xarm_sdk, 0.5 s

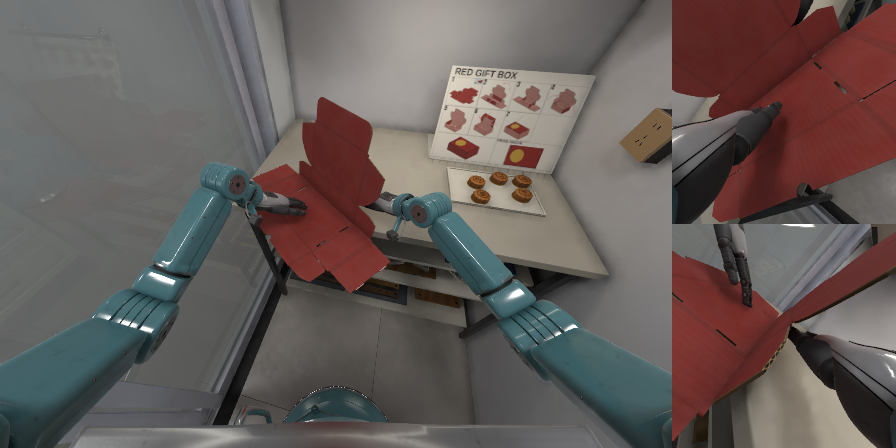R 621 -98 797, 25 19 -95, 78 54 32, 32, tips 61 101 75, 27 143 97, 5 153 102. L 566 163 806, -11 10 -99, -77 62 15, 30, tips 55 -104 75, 27 -143 97, 5 -154 102. Base. Head 0 50. Camera 165 0 1304, 64 0 -77, 0 -100 0
right.set_servo_cartesian([621.2, -98.4, 796.7, 161.6, -0.6, 125.2])
right.set_gripper_position(283)
right.move_thumb(60.6, 101.3, 75.2)
right.move_index(26.7, 143.3, 96.8)
right.move_middle(4.6, 153.1, 101.9)
left.set_servo_cartesian([565.7, 162.9, 805.7, 171.5, 0.4, -128.7])
left.set_gripper_position(262)
left.move_thumb(55.3, -103.8, 74.6)
left.move_index(26.8, -143.1, 96.6)
left.move_middle(4.6, -153.6, 101.7)
base.move(0.0, 0.0, 0.0)
head.move(-0.1, 50.5)

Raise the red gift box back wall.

right.set_servo_cartesian([523.4, -178.4, 826.3, 172.0, -0.4, 118.9])
right.set_gripper_position(258)
right.move_thumb(55.7, 104.3, 74.1)
right.move_index(26.8, 142.6, 97.5)
right.move_middle(4.7, 153.2, 101.8)
left.set_servo_cartesian([562.5, 164.3, 796.8, 168.0, -0.1, -128.8])
left.set_gripper_position(133)
left.move_middle(4.4, -144.5, 111.4)
base.move(0.1, 0.0, 0.0)
